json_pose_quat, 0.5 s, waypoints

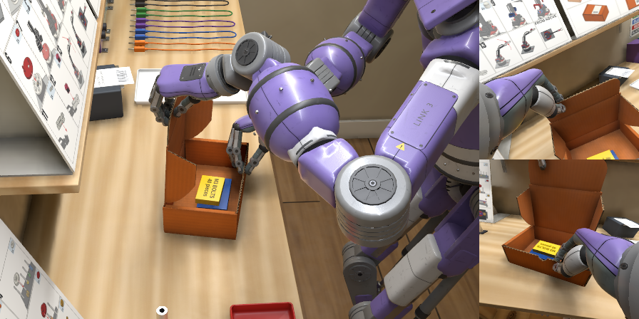R 366 32 57, 15 48 -86, 99 -7 14, 0, tips 16 41 123, 22 53 125, 4 53 125, -12 52 121. L 497 111 242, 23 -28 -93, -96 9 -27, 0, tips 16 -40 124, 21 -52 126, 5 -52 124, -13 -51 122. Base. Camera 384 1090 909, 0 -79 -62, -100 -2 4
{"right": {"position": [0.366, 0.032, 0.057], "rotation": [0.125, -0.695, -0.669, -0.232], "gripper": 0.000, "thumb": [0.016, 0.041, 0.123], "index": [0.022, 0.053, 0.125], "middle": [0.004, 0.053, 0.125], "ring": [-0.012, 0.052, 0.121]}, "left": {"position": [0.497, 0.111, 0.242], "rotation": [0.005, 0.650, -0.737, 0.185], "gripper": 0.000, "thumb": [0.016, -0.040, 0.124], "index": [0.021, -0.052, 0.126], "middle": [0.005, -0.052, 0.124], "ring": [-0.013, -0.051, 0.122]}, "base": [0.000, 0.000, 0.000]}

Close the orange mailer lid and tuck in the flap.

{"right": {"position": [0.365, 0.032, 0.051], "rotation": [0.122, -0.699, -0.665, -0.233], "thumb": [0.018, 0.065, 0.112], "index": [0.020, 0.039, 0.118], "middle": [0.004, 0.045, 0.121], "ring": [-0.012, 0.048, 0.120]}, "left": {"position": [0.489, 0.113, 0.228], "rotation": [-0.109, 0.613, -0.721, 0.304], "thumb": [0.018, -0.066, 0.111], "index": [0.019, -0.034, 0.118], "middle": [0.004, -0.047, 0.121], "ring": [-0.012, -0.045, 0.119]}}
